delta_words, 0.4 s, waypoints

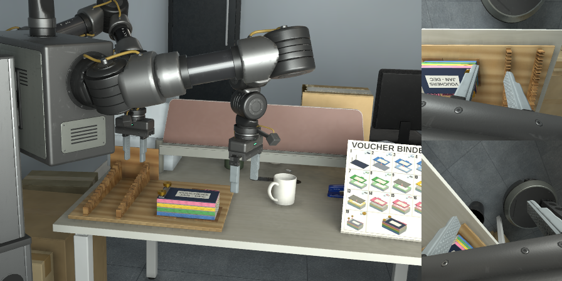R 104 495 1403, 0 100 0, -48 0 -88, 110. L -217 512 1651, 0 100 0, -93 0 36, 42. Base. Camera 1489, 1 27 96, 100 -3 0

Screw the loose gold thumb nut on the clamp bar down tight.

done
